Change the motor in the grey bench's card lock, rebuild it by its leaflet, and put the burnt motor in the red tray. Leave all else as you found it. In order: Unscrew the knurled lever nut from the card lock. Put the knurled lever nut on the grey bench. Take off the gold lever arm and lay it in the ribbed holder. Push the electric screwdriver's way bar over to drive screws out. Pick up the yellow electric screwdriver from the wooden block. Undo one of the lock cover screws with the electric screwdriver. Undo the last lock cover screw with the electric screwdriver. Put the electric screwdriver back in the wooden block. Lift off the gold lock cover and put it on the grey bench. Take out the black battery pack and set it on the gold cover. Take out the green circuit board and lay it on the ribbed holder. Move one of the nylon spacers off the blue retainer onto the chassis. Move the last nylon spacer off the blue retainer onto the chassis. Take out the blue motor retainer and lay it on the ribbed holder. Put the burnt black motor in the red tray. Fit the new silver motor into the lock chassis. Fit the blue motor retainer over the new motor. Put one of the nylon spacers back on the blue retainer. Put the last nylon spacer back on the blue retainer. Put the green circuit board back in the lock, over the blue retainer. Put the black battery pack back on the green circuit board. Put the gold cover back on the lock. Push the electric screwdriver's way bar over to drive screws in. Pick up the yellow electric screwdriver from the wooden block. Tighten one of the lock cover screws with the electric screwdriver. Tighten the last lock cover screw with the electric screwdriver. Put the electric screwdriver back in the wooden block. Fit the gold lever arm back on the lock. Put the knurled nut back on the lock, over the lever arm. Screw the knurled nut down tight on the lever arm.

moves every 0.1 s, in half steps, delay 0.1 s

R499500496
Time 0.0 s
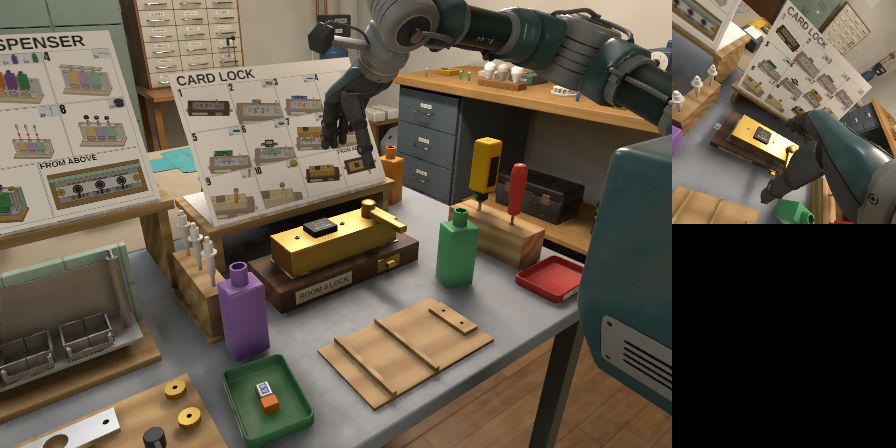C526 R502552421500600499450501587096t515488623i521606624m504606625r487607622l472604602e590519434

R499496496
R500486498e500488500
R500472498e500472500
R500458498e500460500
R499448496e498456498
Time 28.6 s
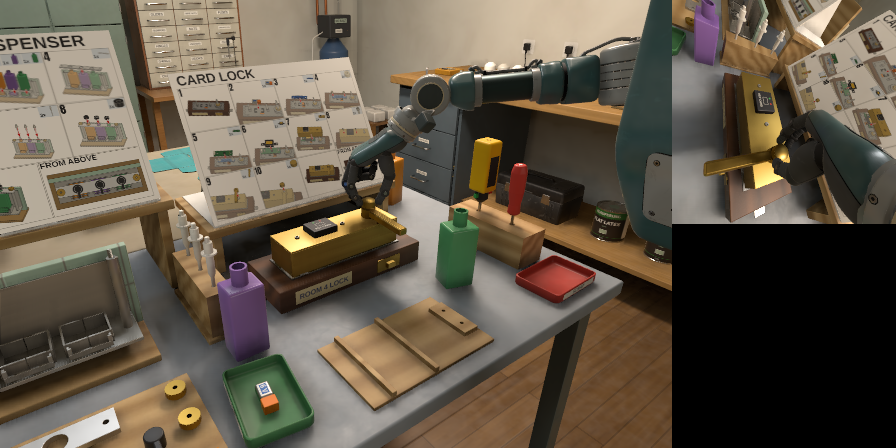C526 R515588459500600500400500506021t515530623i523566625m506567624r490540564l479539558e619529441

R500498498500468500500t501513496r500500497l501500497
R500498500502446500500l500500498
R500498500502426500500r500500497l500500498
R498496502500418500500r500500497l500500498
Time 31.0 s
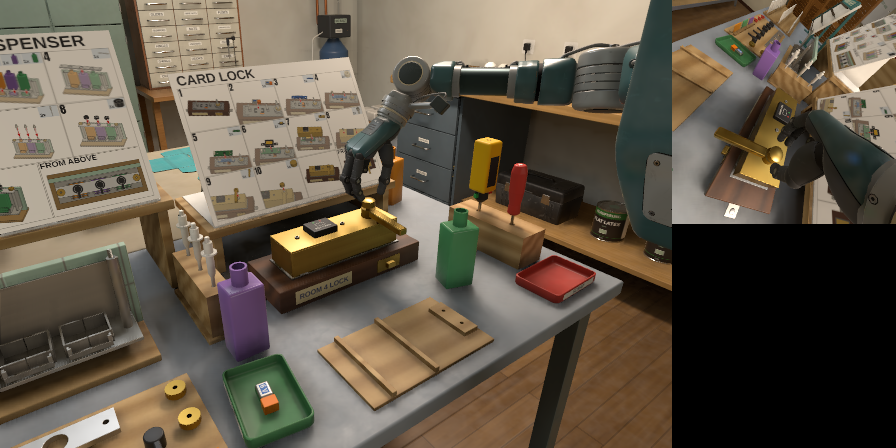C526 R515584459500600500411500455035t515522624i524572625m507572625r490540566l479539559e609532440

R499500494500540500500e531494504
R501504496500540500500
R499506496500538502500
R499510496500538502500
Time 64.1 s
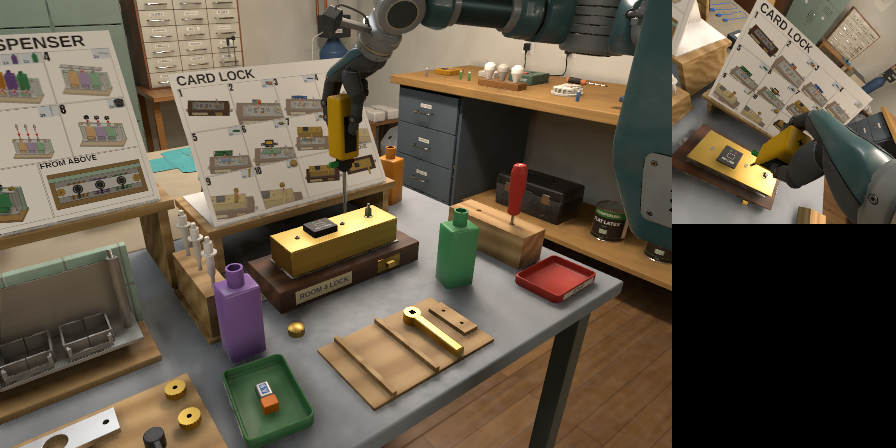C526 R502551451498600497445501583036t515523624i524574626m507574625r490543556l478542551e601510442

hold
hold
hold
R499496492500500502500
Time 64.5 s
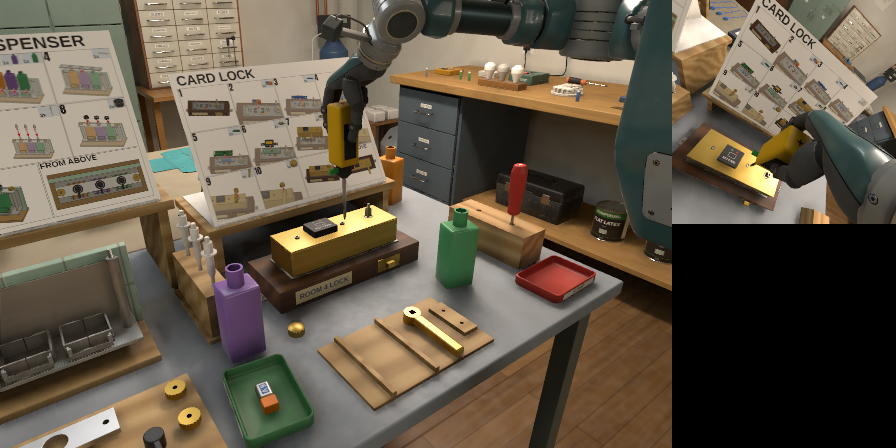C526 R502553451497600497445501583036t515523624i524574626m507574625r490543556l478542551e601512441

R499498490501500504500
R499500492
R499502496
R500504498
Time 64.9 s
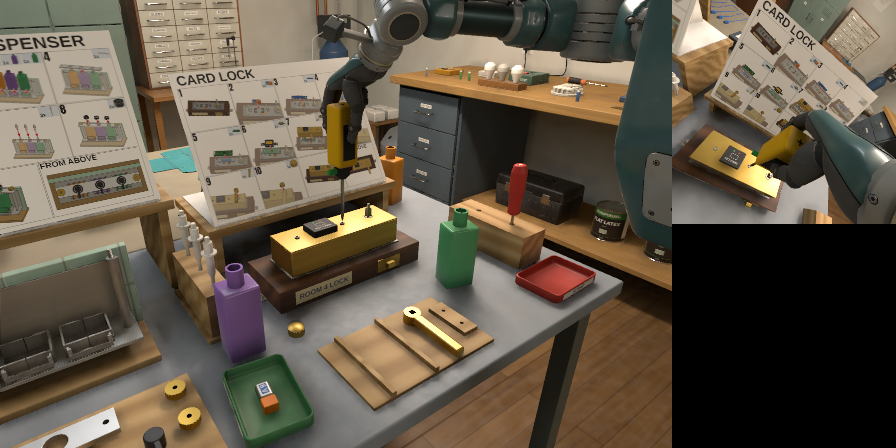C526 R502553450495600497445500583036t515523624i524574625m507574625r490543556l478542551e602512442

hold
R499502496
hold
R499500496
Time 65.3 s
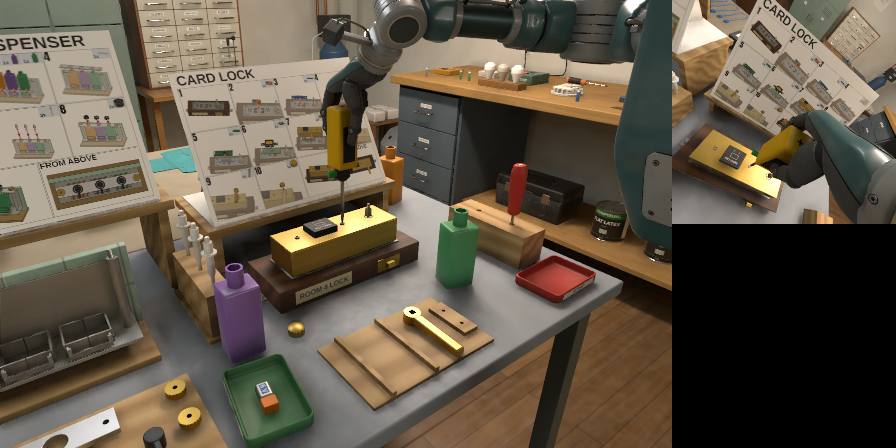C526 R502554450495600497445500583036t515523624i524574625m507574625r490543556l478542551e602513441

Rt504528491m499487496
hold
hold
R499500496
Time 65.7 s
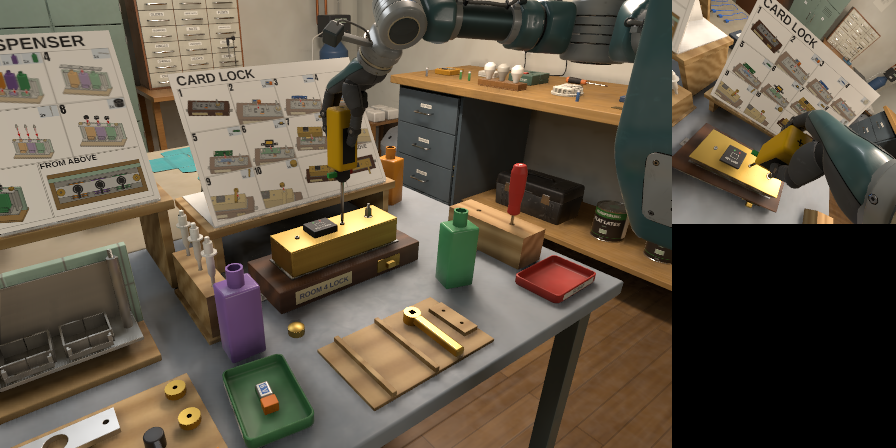C526 R502554450495600497445500583036t516523624i524574626m506574625r490543556l478542551e602513441

R499504496
R499506496
R499510496
hold
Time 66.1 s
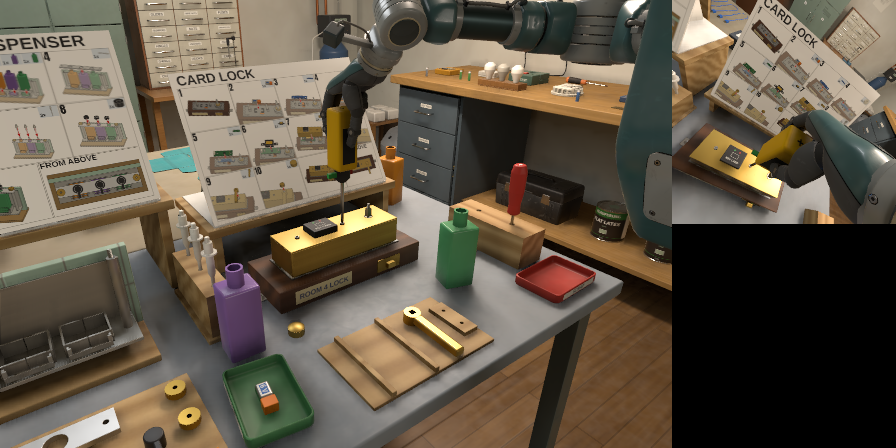C526 R502555450495600497444500583036t516523624i524574625m506574625r490543556l478542551e602513441

R500510498
hold
Rt500528491m500488497
hold
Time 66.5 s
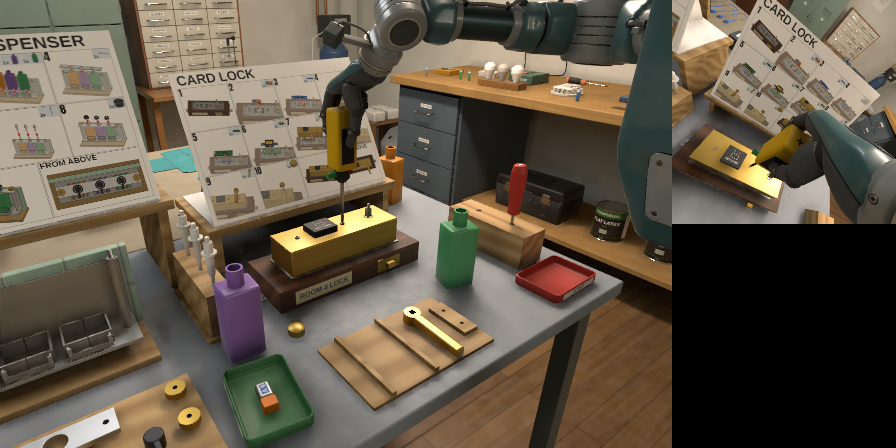C526 R502555450495600497445500583036t517523624i524574625m506574625r490543556l478542551e602513441

hold
hold
R499508496
hold
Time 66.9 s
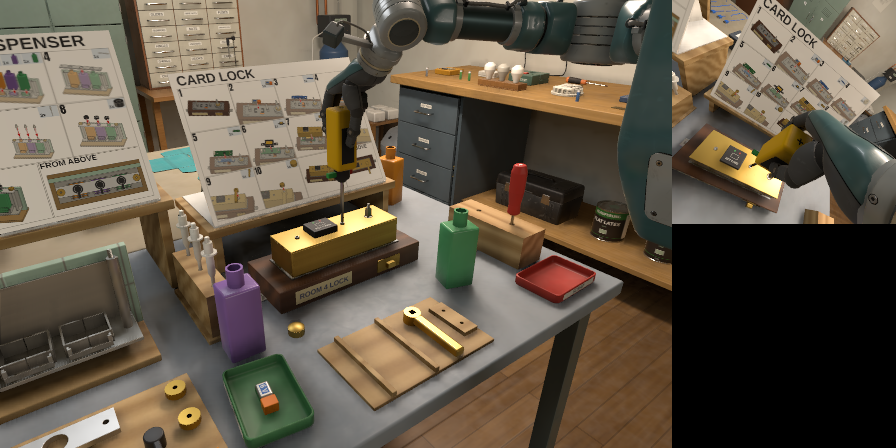C526 R502555450495600497445500583036t517523624i524574625m506574625r490543556l478542551e602513441

hold
hold
hold
hold
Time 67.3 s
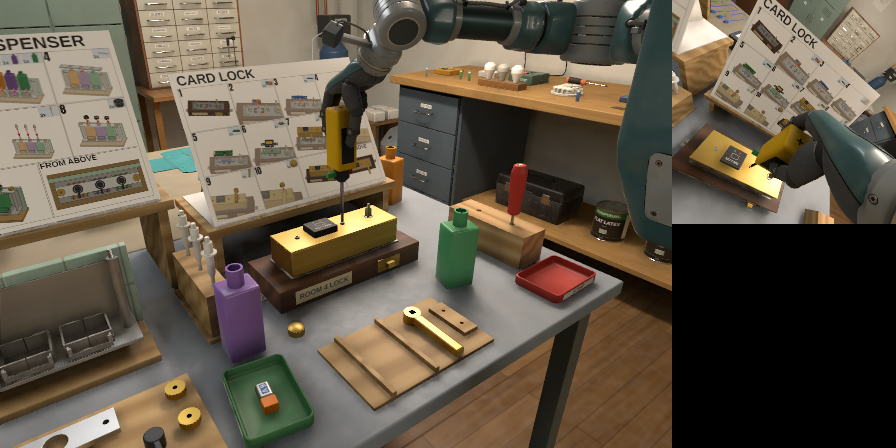C526 R502554450495600497445500583036t517523624i524574625m506574625r490543556l478542551e601513441

Rt499528491
hold
hold
hold
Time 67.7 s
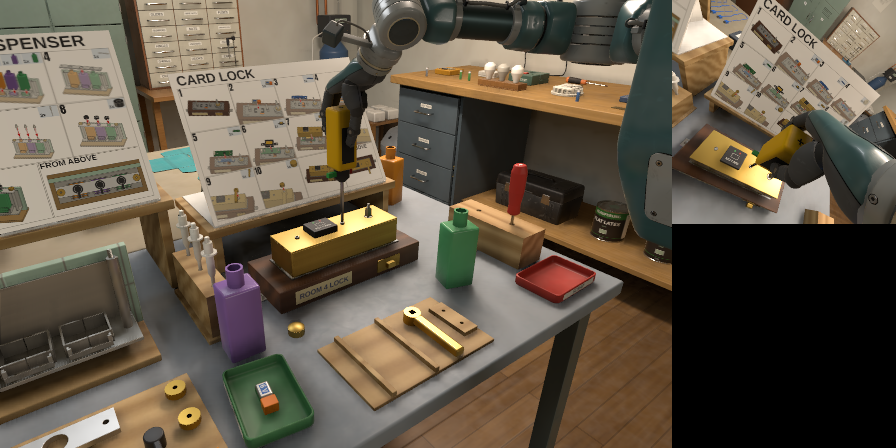C526 R502554450495600497445500583036t515523624i524574625m506574625r490543556l478542551e601513441

R502508498
hold
hold
hold
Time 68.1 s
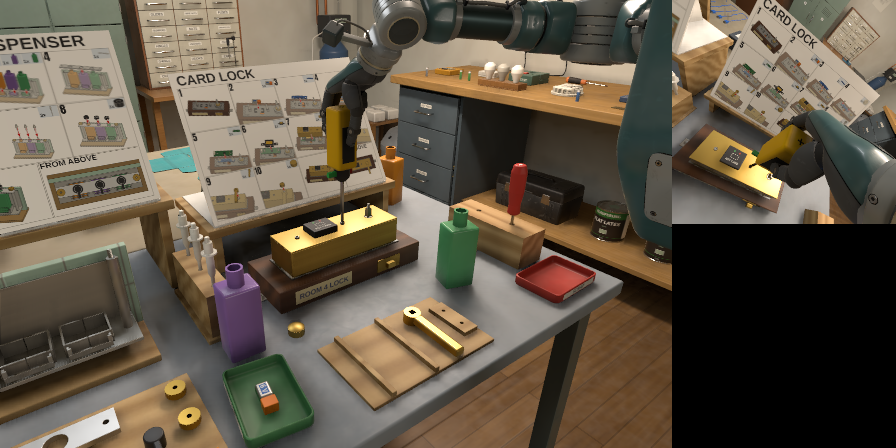C526 R502554450495600497445500583036t515523624i524574625m506574625r490543556l478542551e601513441

hold
hold
hold
hold
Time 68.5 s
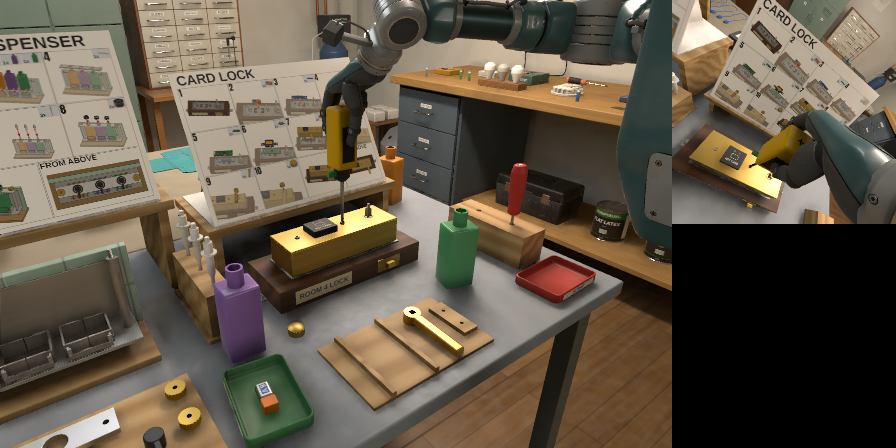C526 R502554450495600497445500583036t515523624i524574625m506574625r490543556l478542551e602513441

hold
hold
hold
hold
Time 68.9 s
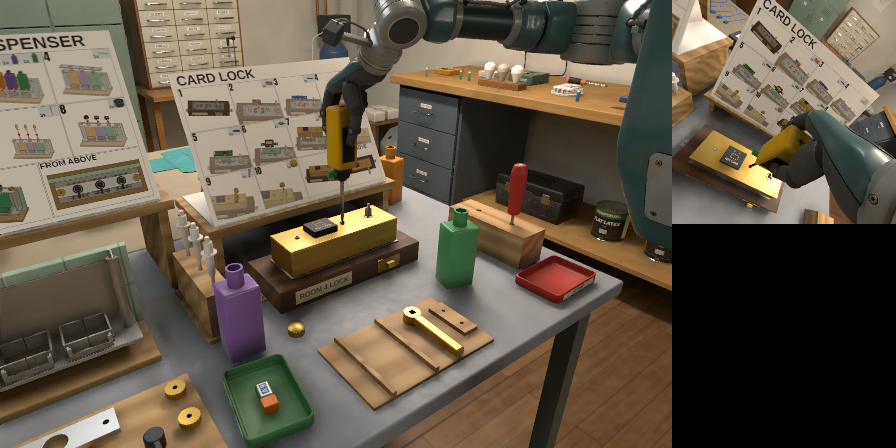C526 R502554450495600497445500583036t515523624i524574625m506574625r490543556l478542551e602513441

hold
R501508496
hold
hold
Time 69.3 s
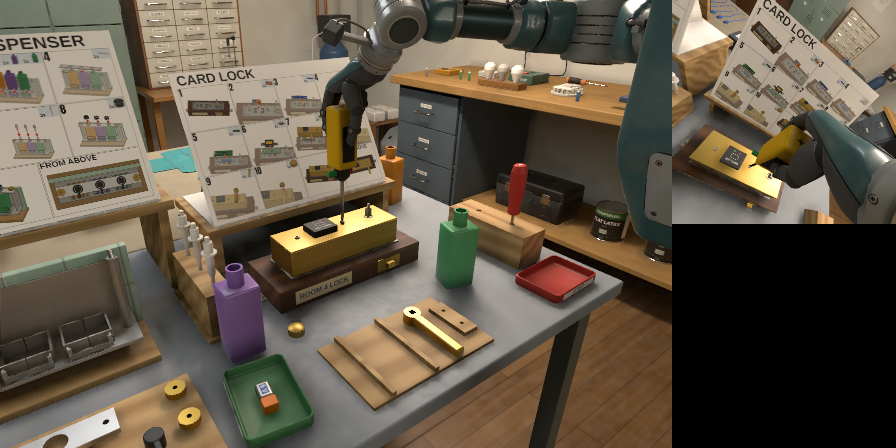C526 R502554450495600497445500583036t515523624i524574625m506574625r490543556l478542551e602513441

hold
hold
hold
hold
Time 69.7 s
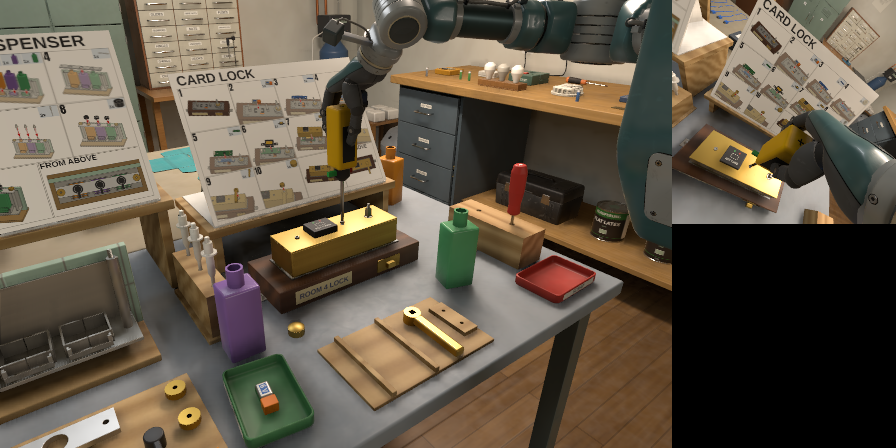C526 R502554450495600497445500583036t515523624i524574625m506574625r490543556l478542551e602513441

hold
hold
hold
hold
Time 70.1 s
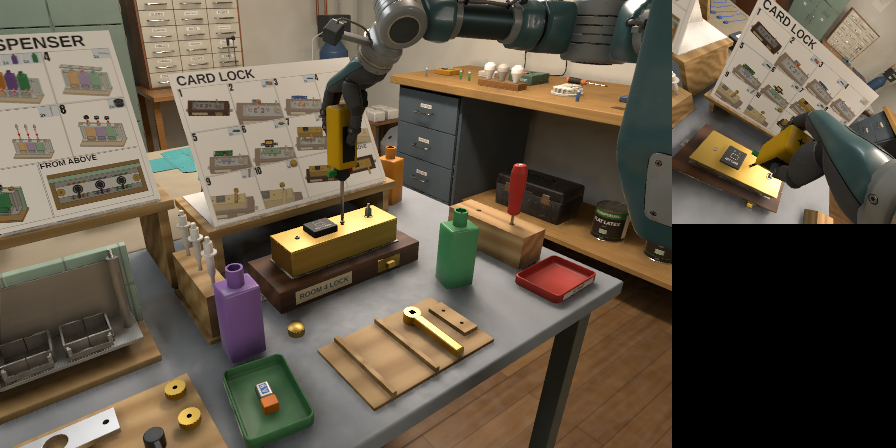C526 R502554450495600497445500583036t515523624i524574625m506574625r490543556l478542551e602513441

hold
hold
hold
R500510498
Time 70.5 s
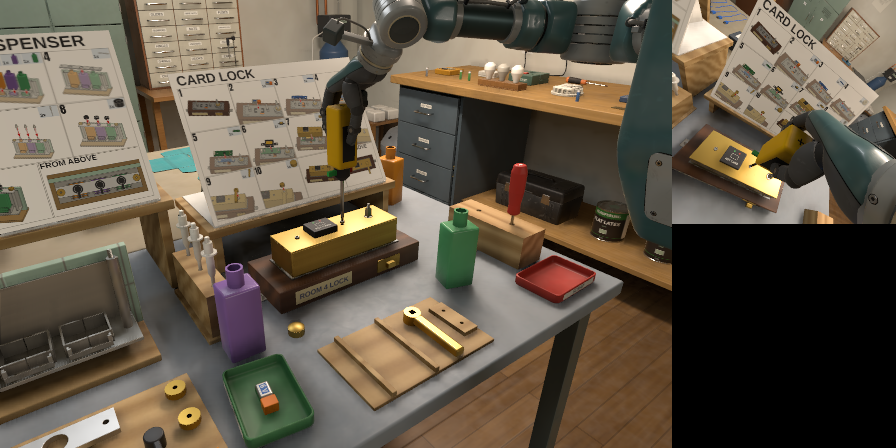C526 R502554450495600497445500583036t515523624i524574625m506574625r490543556l478542551e602513441

hold
R499508496
hold
hold
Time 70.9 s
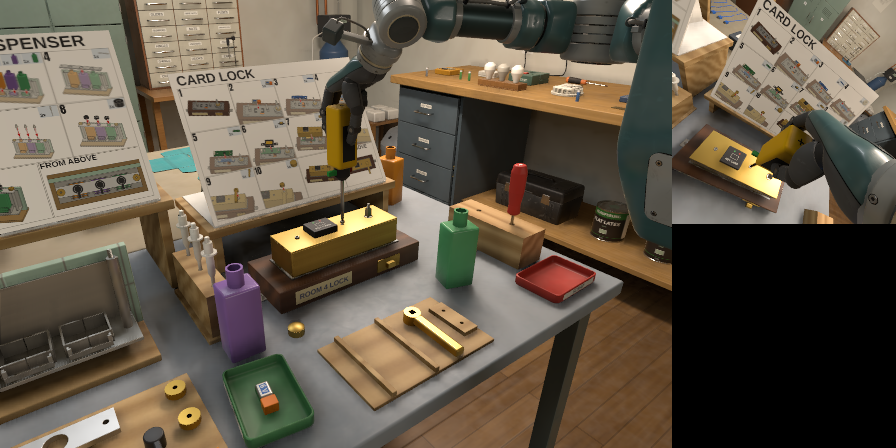C526 R502554450495600497445500583036t514523624i524574625m506574625r490543556l478542551e601513441

hold
R501510496
hold
hold
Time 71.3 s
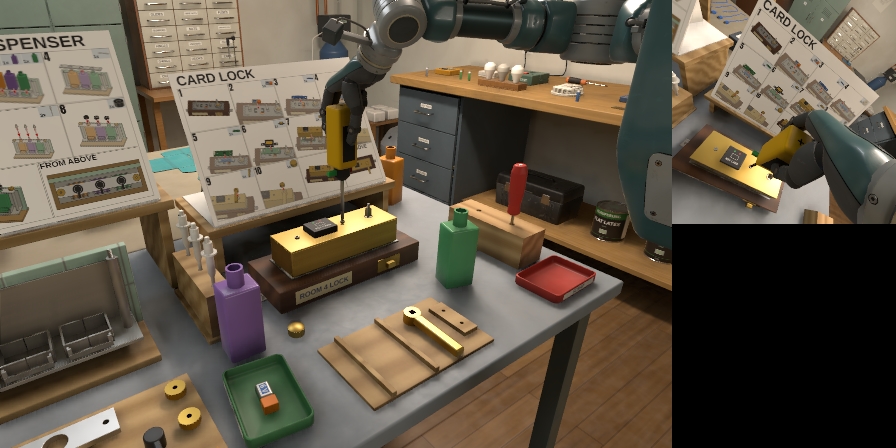C526 R502554450495600497445500583036t514523624i524574625m506574625r490543556l478542551e601513441

hold
hold
hold
R502508498
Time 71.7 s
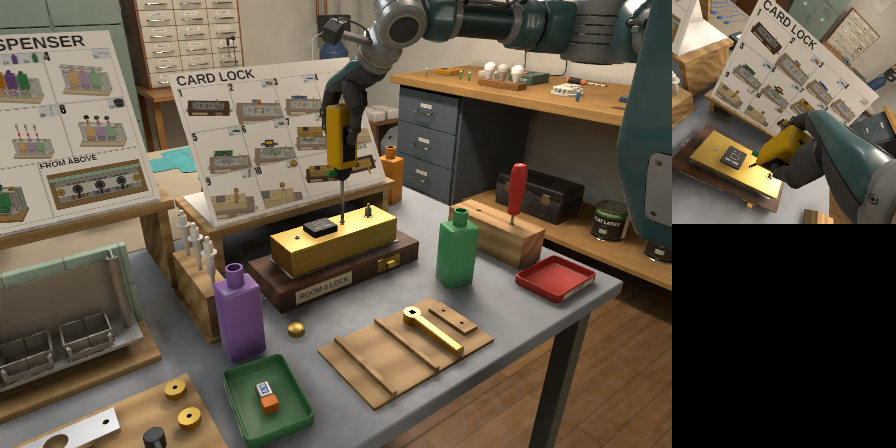C526 R502554450495600497445500583036t514523624i524574625m506574625r490543556l478542551e601513441

hold
hold
hold
Rt503528491m499487496
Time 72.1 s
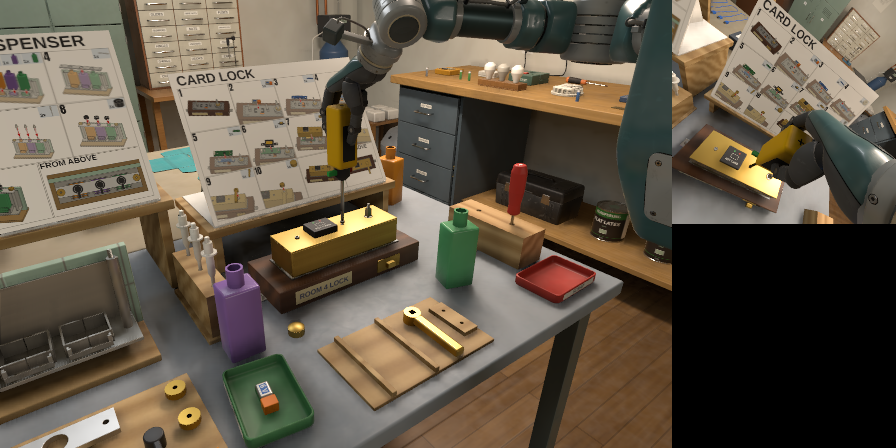C526 R502554450495600497445500583036t514523624i524574625m506574625r490543556l478542551e602513441

hold
hold
hold
hold
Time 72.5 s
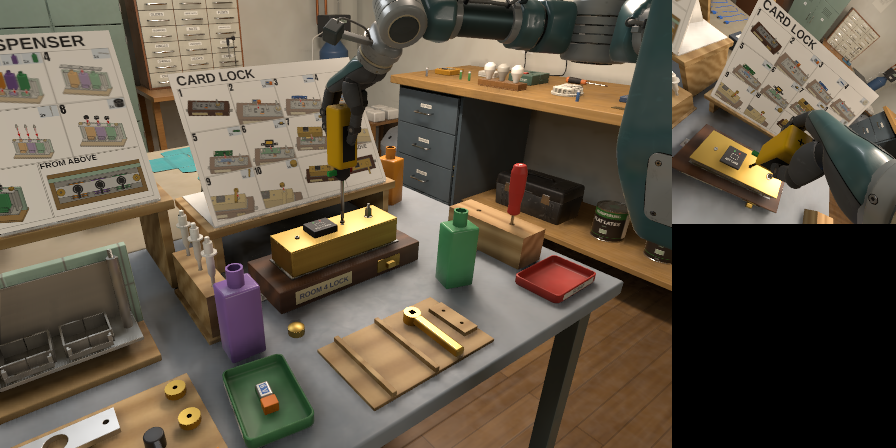C526 R502554450495600497445500583036t515523624i524574625m506574625r490543556l478542551e602513441

hold
hold
hold
hold
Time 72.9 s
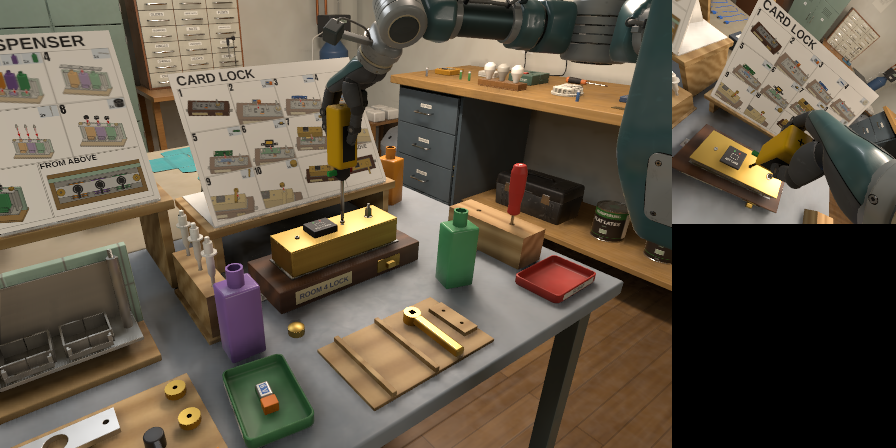C526 R502554450495600497445500583036t515523624i524574625m506574625r490543556l478542551e602513441

hold
hold
hold
hold
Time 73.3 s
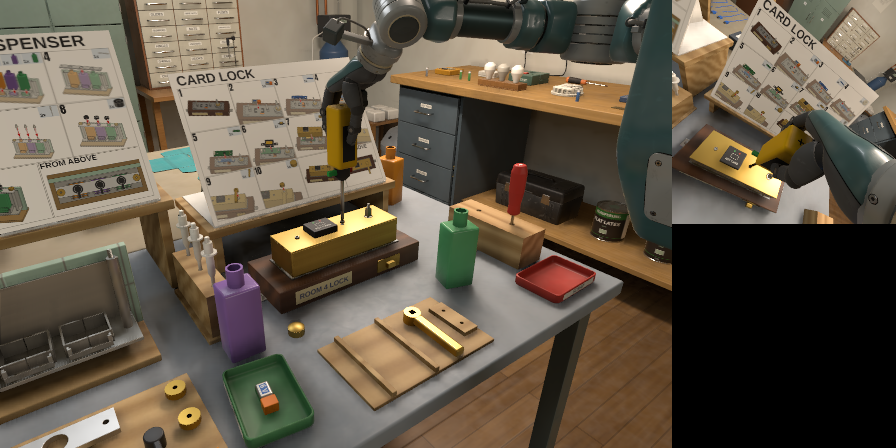C526 R502554450495600497445500583036t515523624i524574625m506574625r490543556l478542551e602513441

hold
hold
R500502498
R500496498
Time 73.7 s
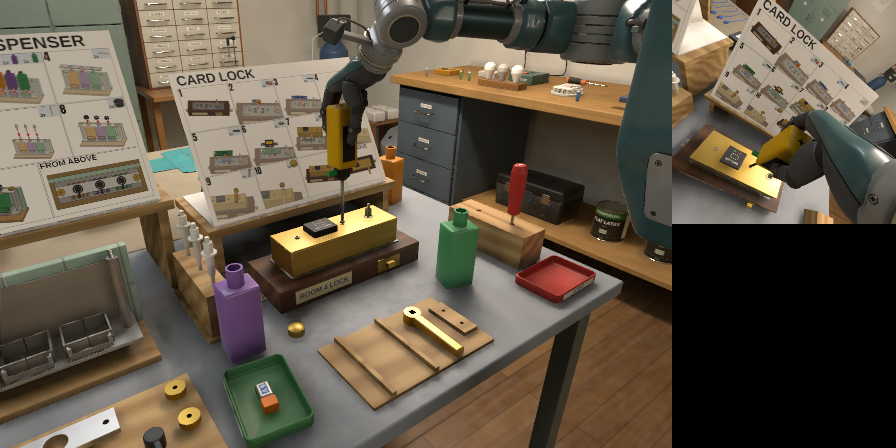C526 R502554450495600497445500583036t515523624i524574625m506574625r490543556l478542551e602513441

R502494498
hold
R504492497
R504492499
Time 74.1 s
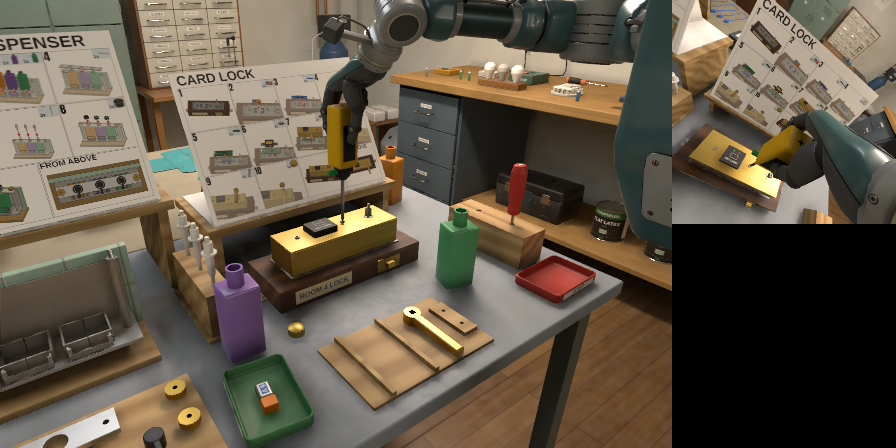C526 R502553450495600496445500583036t515523624i524574625m506574625r490543556l478542551e602513442

R504492499
R504492499
R504490499
R502488498
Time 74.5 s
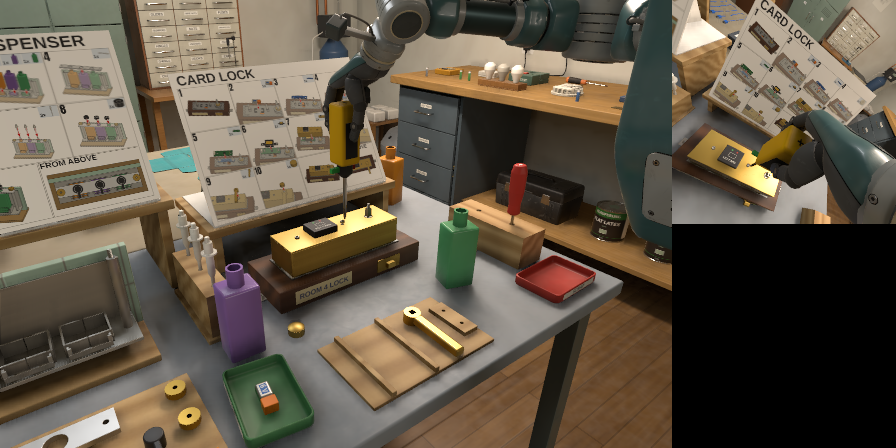C526 R503552451495600497445500583036t515523624i524574625m506574625r490543556l478542551e603512442

R500486498
R499484496
hold
hold
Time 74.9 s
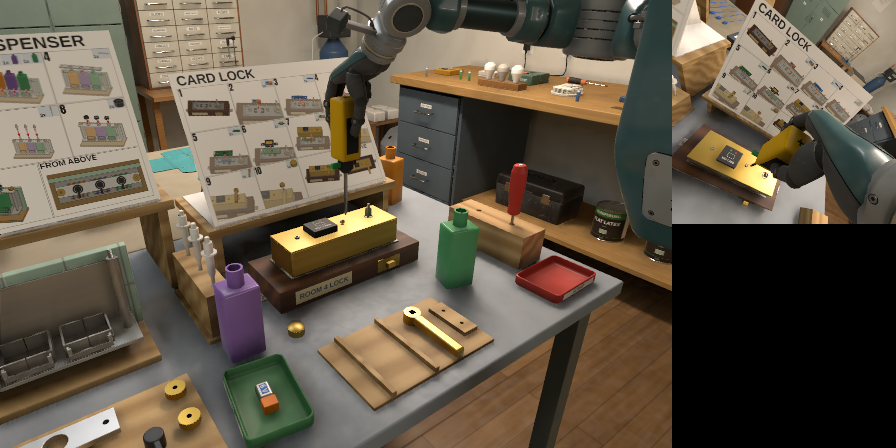C526 R504550451495600497445500583036t515523624i524574625m506574625r490543556l478542551e603511442

hold
R480494484
R460490471
R435486454
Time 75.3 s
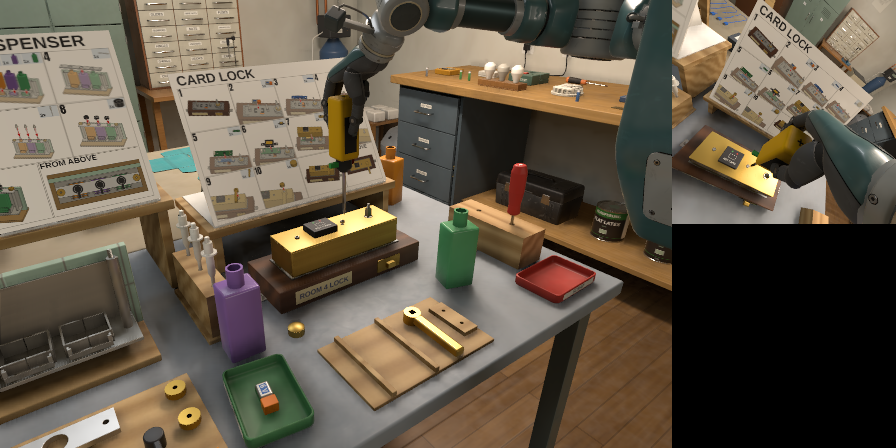C526 R501550449495600496444500583036t515523624i524574625m506574625r490543556l478542551e602511442

R422488446e424488476
R420494442e419488470
R429504449
R453516466
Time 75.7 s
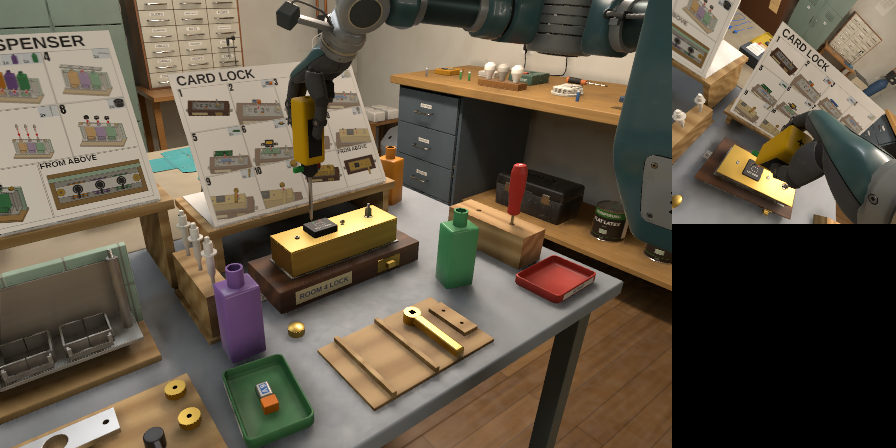C526 R486548439496600496444501583036t515523624i524574625m506574625r490543556l478542551e587509437

R478524483500500502500
R495516495
hold
hold
